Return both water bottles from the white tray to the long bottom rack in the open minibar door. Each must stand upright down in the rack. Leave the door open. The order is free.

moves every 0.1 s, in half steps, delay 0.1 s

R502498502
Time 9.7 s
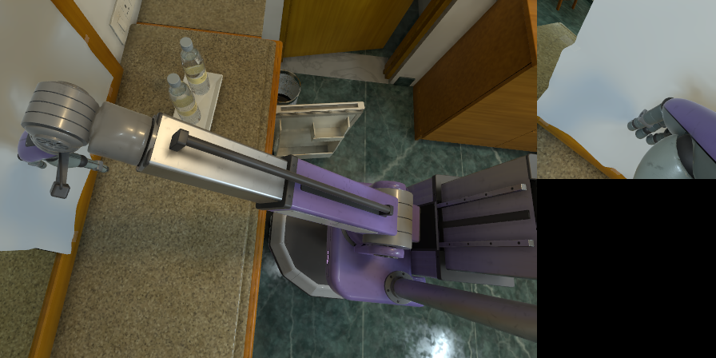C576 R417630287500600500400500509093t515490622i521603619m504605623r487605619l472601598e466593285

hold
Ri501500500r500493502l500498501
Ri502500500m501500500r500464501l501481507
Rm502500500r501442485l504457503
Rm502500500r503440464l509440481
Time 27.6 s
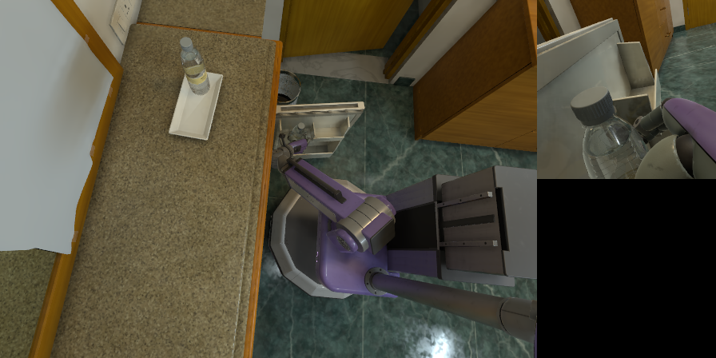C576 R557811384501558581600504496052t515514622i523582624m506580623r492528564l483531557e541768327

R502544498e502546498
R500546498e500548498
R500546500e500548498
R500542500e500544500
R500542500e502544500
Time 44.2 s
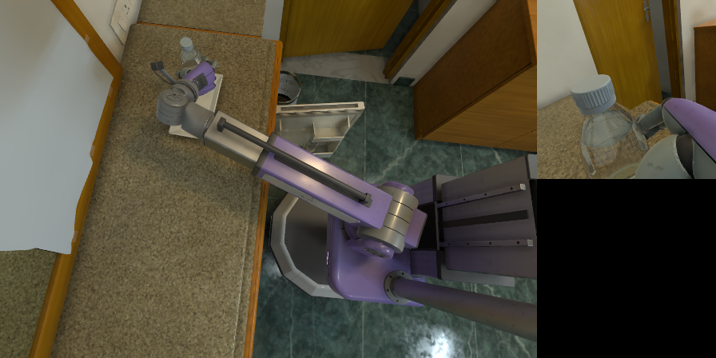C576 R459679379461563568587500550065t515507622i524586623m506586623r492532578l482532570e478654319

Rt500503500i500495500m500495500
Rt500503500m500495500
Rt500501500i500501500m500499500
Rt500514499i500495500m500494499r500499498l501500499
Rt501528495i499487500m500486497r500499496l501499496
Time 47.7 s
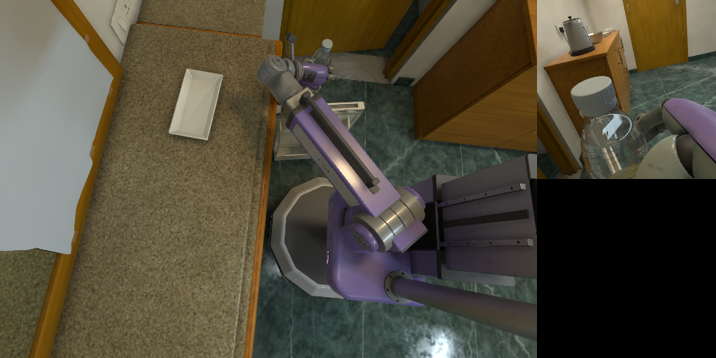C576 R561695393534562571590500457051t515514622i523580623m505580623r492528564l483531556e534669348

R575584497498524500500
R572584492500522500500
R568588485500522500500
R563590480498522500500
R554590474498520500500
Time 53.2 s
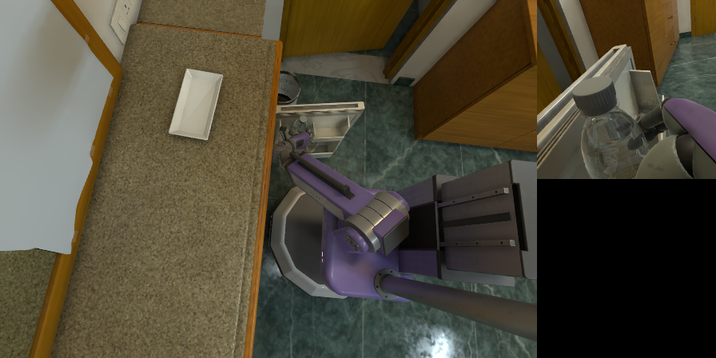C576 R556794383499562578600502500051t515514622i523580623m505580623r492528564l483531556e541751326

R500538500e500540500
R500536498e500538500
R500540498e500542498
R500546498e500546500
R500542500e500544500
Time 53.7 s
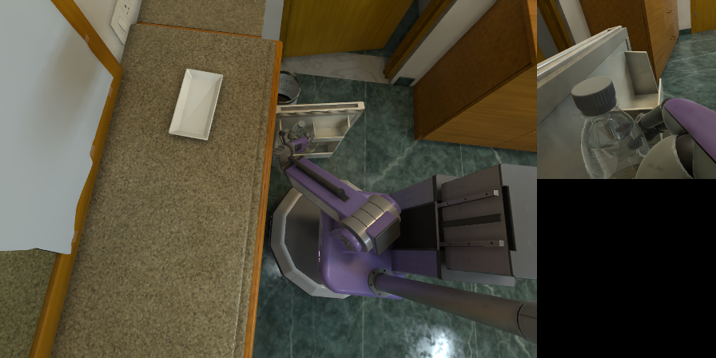C576 R556806383499562578600502500051t515514622i523580623m505580623r492528564l483531556e541763326

R500542500e500544498
R500544500e502546500
R502542498e500542500
R502540498e500542500
R500542498e500544500
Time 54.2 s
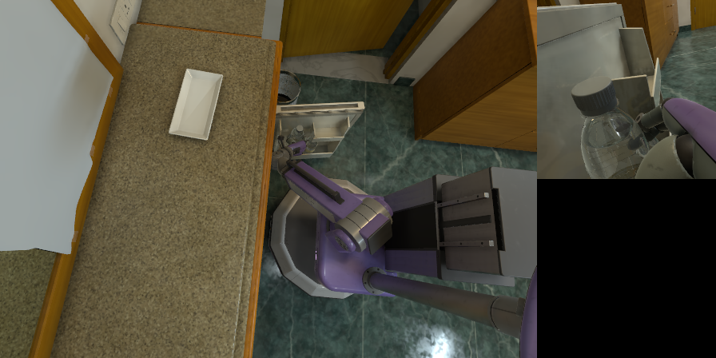C576 R556818383499562578600502500051t515514622i523580623m505580623r492528564l483531556e541774326

R500544500e500546500
R500544500e500544502
R500542500e498542500
R500544498e500544500
R500544498e500544500
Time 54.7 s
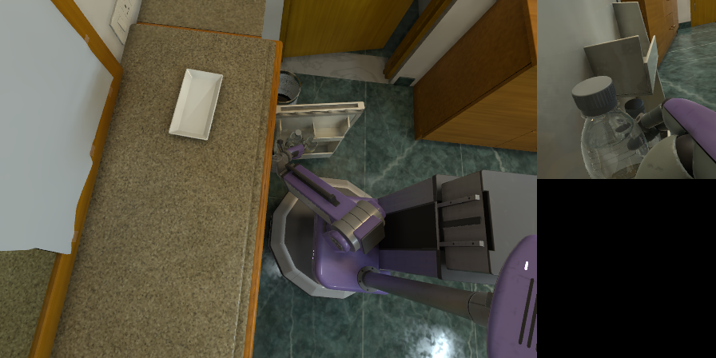C576 R556830383499562578600502500051t515514622i523580623m505580623r492528564l483531556e541786326

R500542498e500544500
R500542500e500544500
R500544500e502546500
R500544500e500544502
R500540498e500540500
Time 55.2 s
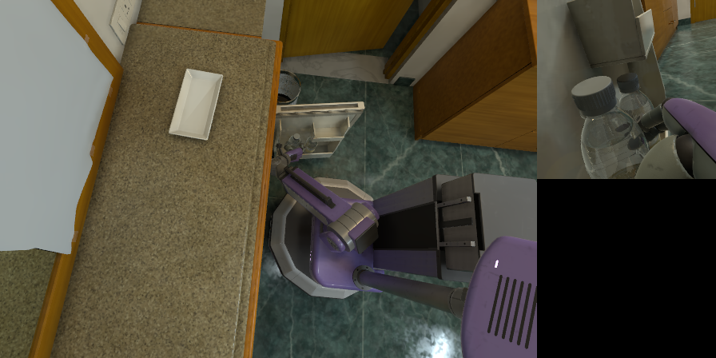C576 R556842383499562578600502500051t515514622i523580623m505580623r492528564l483531556e541798326

R500534498e502536500
R502526500e500528498
R502518500e502520500
R500508500
hold
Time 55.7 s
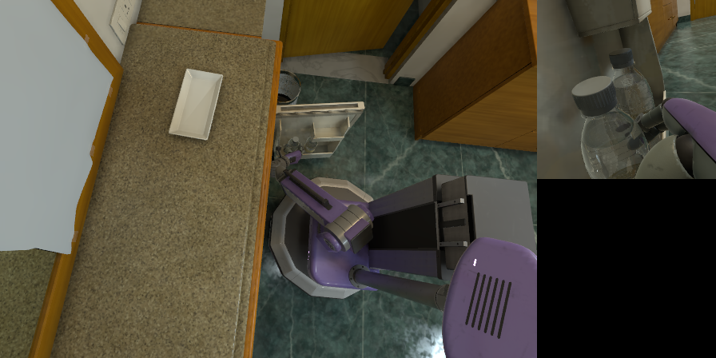C576 R556849383499563578600502500051t515514622i523580623m505580623r492528564l483531556e541805326

hold
R500500498
hold
hold
R500500500t504532490i499484498m500484496
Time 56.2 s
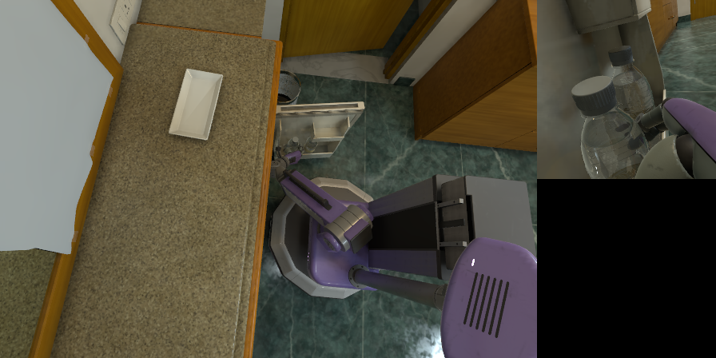C576 R556849383499562578600502500051t515514622i523580623m505580623r492528564l483531556e541805326

Rt501514498i500493500m500493499r500500499
Rt499500500i500501500m500501500r500500499l500500499
Rt500499500r499500500l499500500
Rr499500500l500500501
Rt500501500i499500500m499500500r501500500l501500501
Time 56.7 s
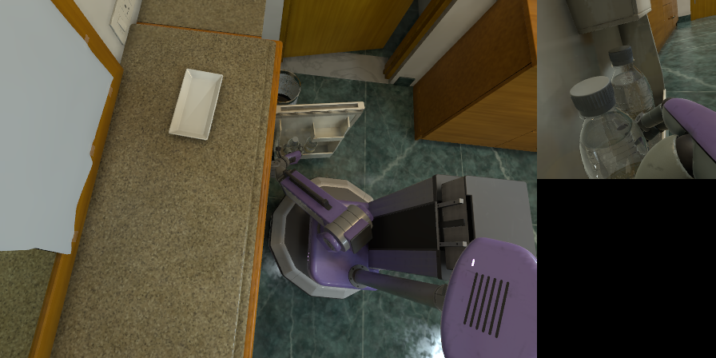C576 R556850383499562578600502500057t515511623i523582623m506582623r492528564l483531556e541805326

Rt500500499i500501500m500501500r501500500l501500500
Rt500496499i500505500m500505500r500500503l500500502
Rt500493499i500509499m501510500l499500505
Rt500490499i500511499m501511500r499502507l499501510
Rt500494500r499501506l500501507
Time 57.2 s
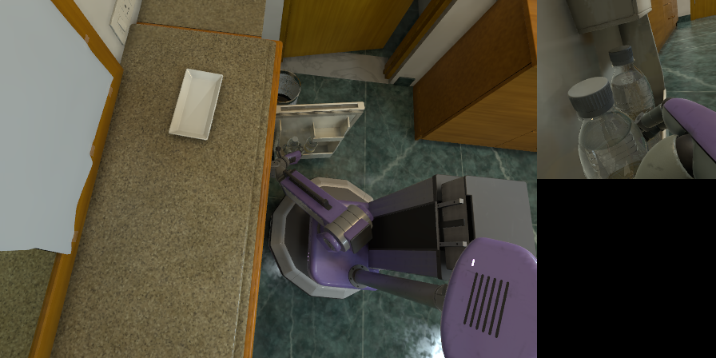C576 R556850383499562578600502500071t515504622i523590623m506590623r492528568l482531560e541805326

Ri501502500m500502500r499501505l500501503
Rt500501501r500501503l500501502
R500502492498504500500t500501500r500501503l500501503
R498504480496510501500r500501504l500501505
R498506466492516502500l500500505
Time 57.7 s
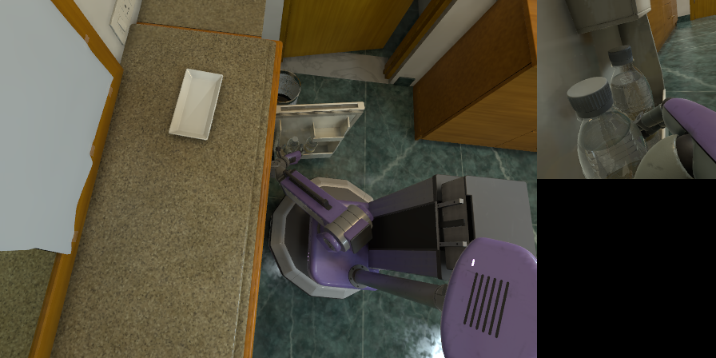C576 R556850382500563578600502498078t515501622i524594622m506594623r492530576l482532567e540805326

R502510452490522500500l500500502
R510512446483524498500l500500501
R518512445476526495500
R521516448470520494500
R518522451466512495500
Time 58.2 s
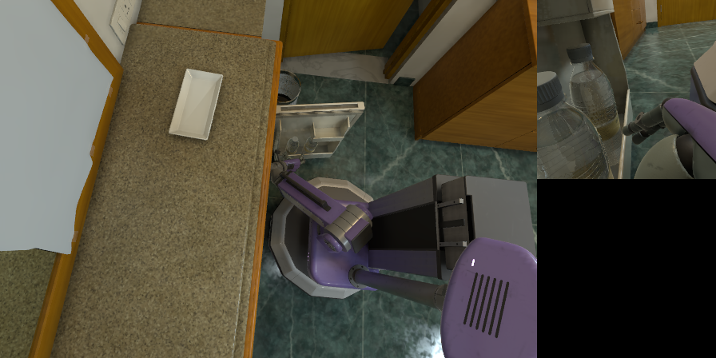C576 R559853369515573567598499479078t515501622i524594622m506594623r492531578l482532570e537804324

R505528458465504500500
R492534465468498505500
R484530475477496507500
R486522483485494507500
R492512490491496506500
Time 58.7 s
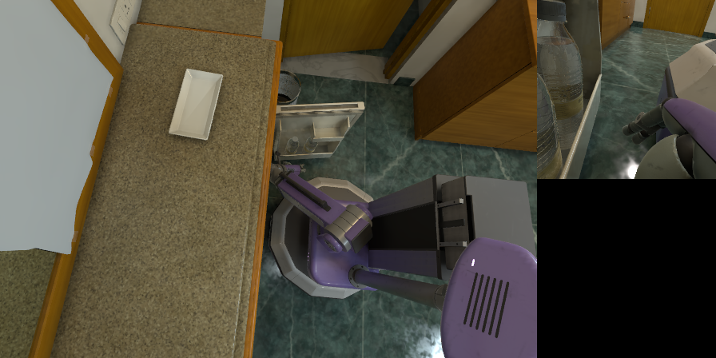C576 R558861359514587547598495479078t515501622i524594622m506594623r492531578l482532570e537805323

hold
hold
hold
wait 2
R498500502
hold
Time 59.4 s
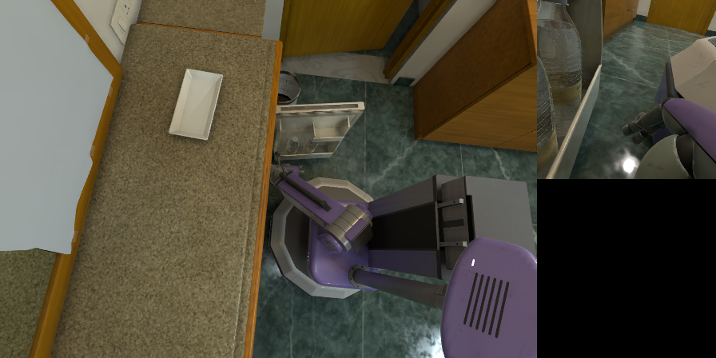C576 R557862358512589545598497480078t515501622i524594622m506594623r492531578l482532570e537805323

hold
R502500500
hold
R500500500
hold
hold
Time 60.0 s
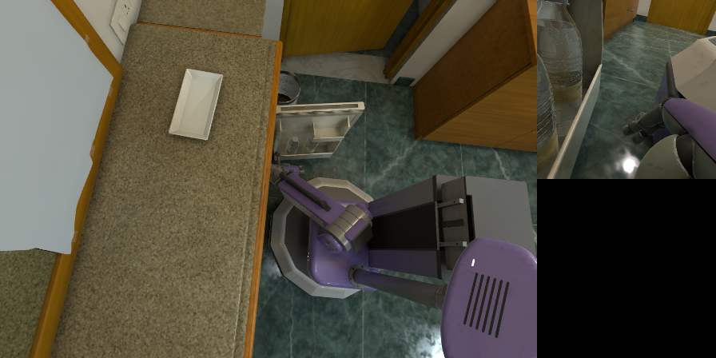C576 R557862358512589545598497480078t515501622i524594622m506594623r492531578l482532570e537805323

hold
hold
hold
hold
hold
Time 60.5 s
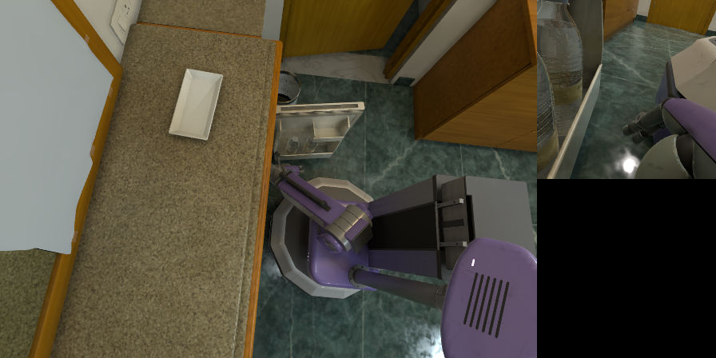C576 R557862358512589545598497480078t515501622i524594622m506594623r492531578l482532570e537805323

done
